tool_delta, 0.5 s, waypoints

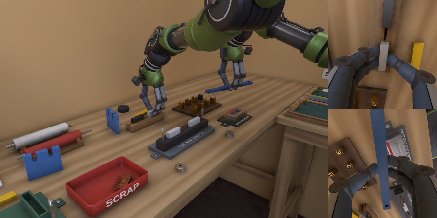R 234 256 864, 4 100 -6, 51 -7 -86, 9, tips 0 -13 144, 12 13 147, -12 13 147. L -34 323 803, 5 100 -4, -74 7 67, 9, tips 0 15 146, 12 -11 148, -12 -11 148. Base. Camera 368, 0 37 93, 100 0 0

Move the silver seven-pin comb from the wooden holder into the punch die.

R500500499500499500491t500528484i500475488m500477488 L500499479500500500491t500478489i500516491m500516491 B500500500
